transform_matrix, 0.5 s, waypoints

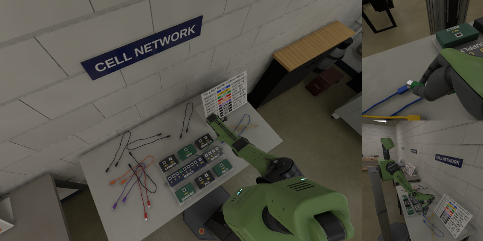R 339 -389 917, -29 -61 -74, -75 62 -22, 1, tips 21 38 124, 15 62 125, 6 46 62, -10 43 56. Base. Camera 273 177 2116, 30 -30 -91, -67 -74 2
matrix: -0.594 -0.752 -0.287 0.339 -0.492 0.621 -0.610 -0.389 0.636 -0.221 -0.739 0.917; gripper: 0.001; thumb: 0.021 0.038 0.124; index: 0.015 0.062 0.125; middle: 0.006 0.046 0.062; ring: -0.010 0.043 0.056
base: 0.000 0.000 0.000

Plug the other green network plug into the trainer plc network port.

matrix: -0.734 -0.679 0.007 0.319 -0.476 0.507 -0.719 -0.384 0.485 -0.531 -0.695 0.929; gripper: 0.000; thumb: 0.021 0.063 0.113; index: 0.020 0.037 0.114; middle: 0.006 0.045 0.063; ring: -0.010 0.043 0.055
